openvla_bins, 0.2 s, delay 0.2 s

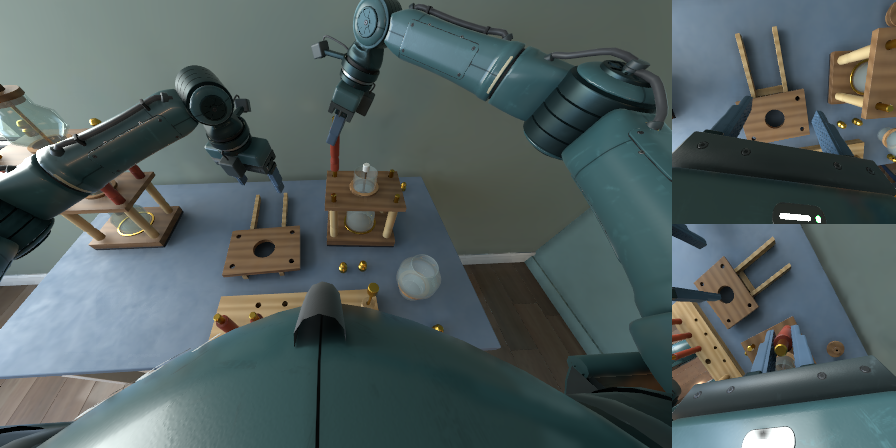R -5 -201 509, -34 53 78, 27 -74 62, 21. L -172 -94 511, 8 43 90, 96 22 -19, 84. Base. Head -3 50. Camera 533, 0 -64 -77

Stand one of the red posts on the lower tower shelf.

128 131 131 128 128 128 40 128 128 128 128 128 128 196 128 128 128 128 128
